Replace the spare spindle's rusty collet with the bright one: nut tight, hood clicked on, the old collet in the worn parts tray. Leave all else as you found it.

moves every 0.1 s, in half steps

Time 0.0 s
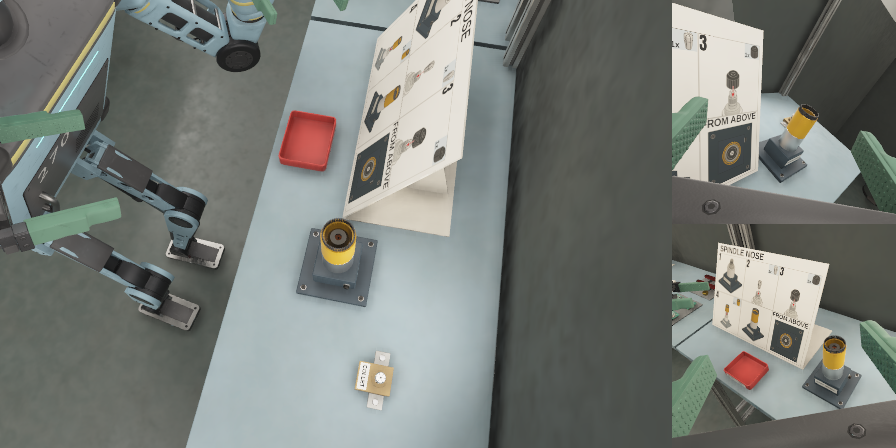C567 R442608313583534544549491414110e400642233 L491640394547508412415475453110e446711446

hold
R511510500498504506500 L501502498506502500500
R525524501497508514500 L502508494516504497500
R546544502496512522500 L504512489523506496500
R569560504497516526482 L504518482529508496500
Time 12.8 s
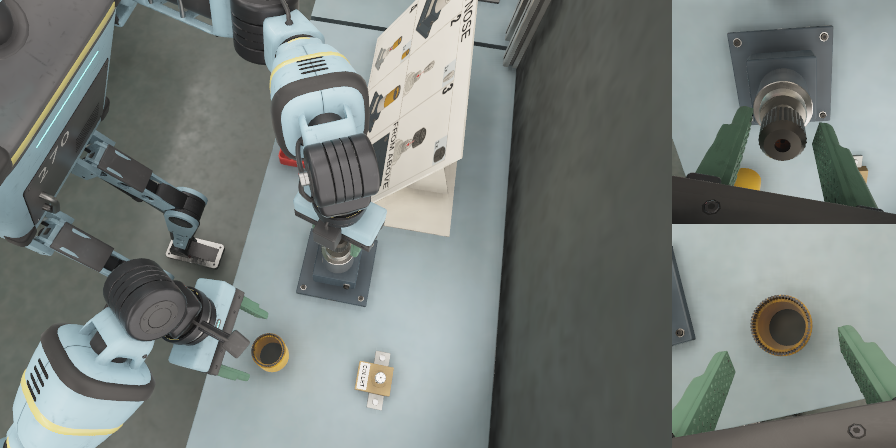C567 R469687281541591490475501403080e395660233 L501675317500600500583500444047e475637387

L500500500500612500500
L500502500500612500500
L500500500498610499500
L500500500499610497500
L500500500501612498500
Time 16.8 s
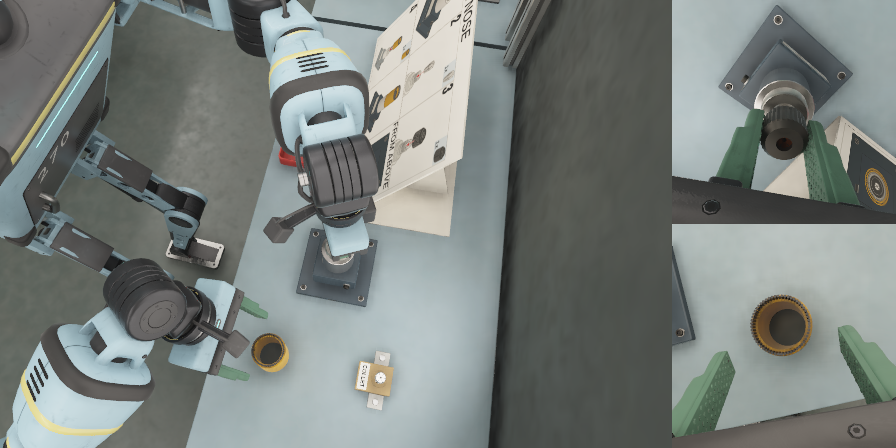C567 R469687281541591490475501403080e395660233 L501676317500600500465500593031e475634388

L501500498500388500500e498510499
L501500498500390500500
L501500498499390502500
L501500498500388500500
L503500499500388500500
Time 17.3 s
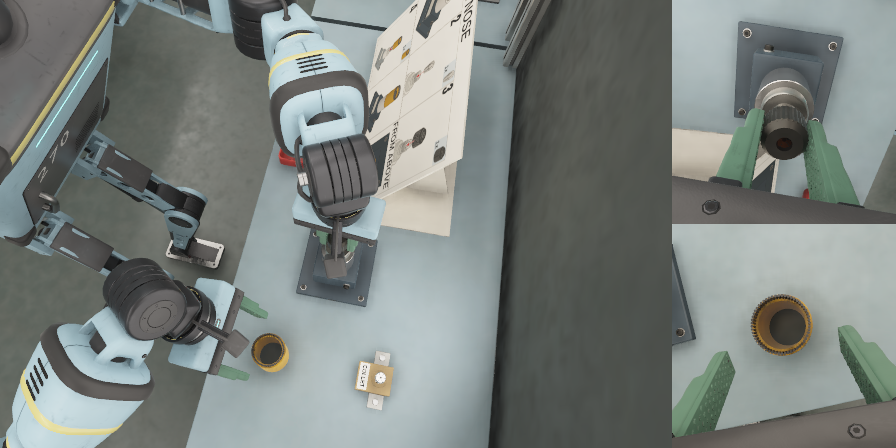C567 R469687281541591490475501403080e395660233 L501676318500600500402500518031e475635388

L503500497500388500500
L503500497500388500500
L503500497499390502500
L503500497500390500500
L503500497498388499500
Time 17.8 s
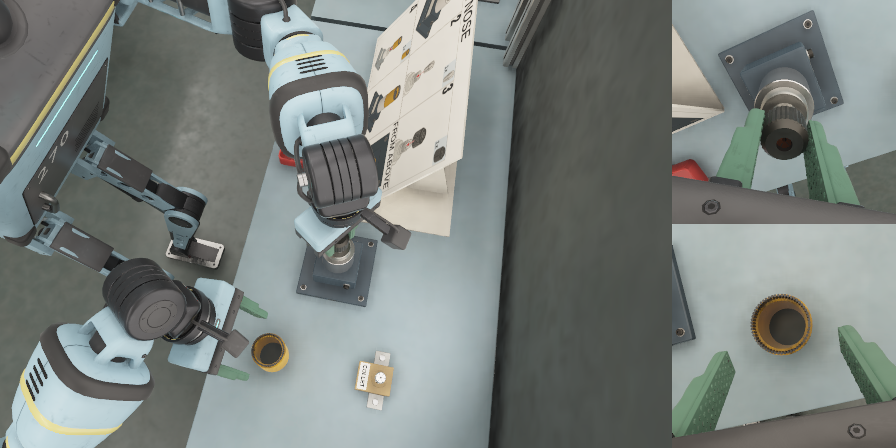C567 R469687281541591490475501403080e395660233 L501675317500600501434500425031e474635387

L503498497498388499500
L505498498500388500500
L505498498498388499500
L505498498498388499500
L504498500500388500500
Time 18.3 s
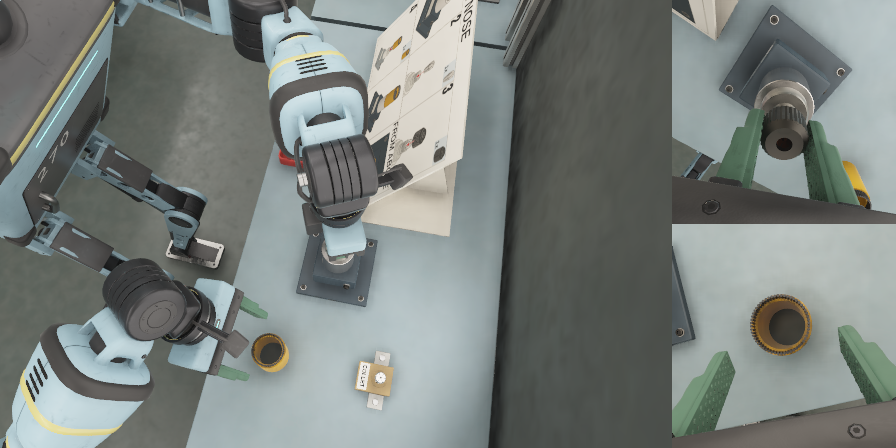C567 R469687281541591490475501403080e395660233 L501675317500600500530500405031e474636388

L504498500500388500500
L504498500500390500500
L504498500500390500500
L504498500500388500500
L504498500500390500500
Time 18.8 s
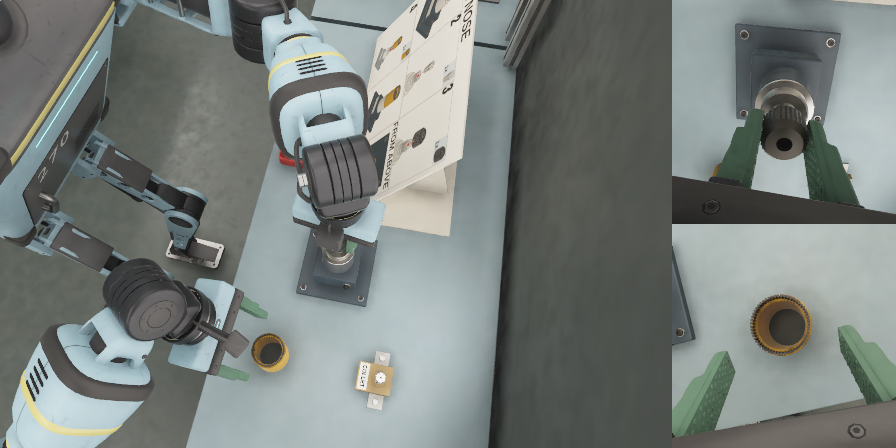C567 R469687281541591490475501403080e395660233 L501675317500600500597500477031e474636387

L504498501500426500500
L504498501500468500500
hold
hold
L500500500
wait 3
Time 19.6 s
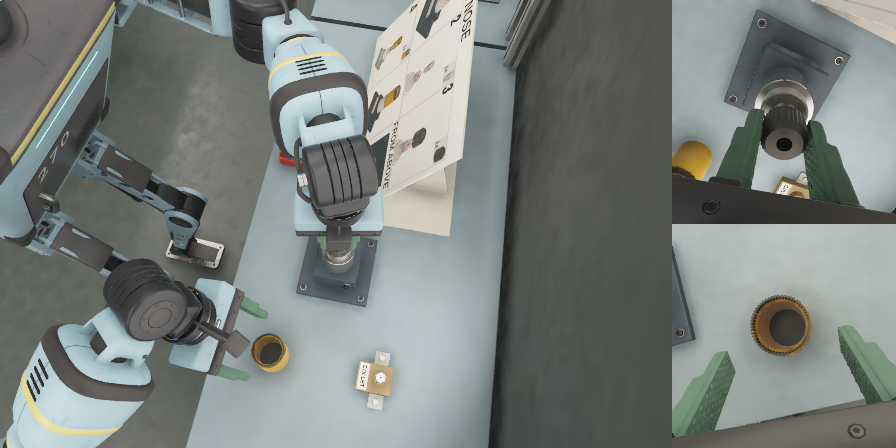C567 R469687281541591490475501403080e395660233 L501675317500600500600500500031e474637387

L500500500500500500516
hold
hold
hold
hold
L502500501500530500500
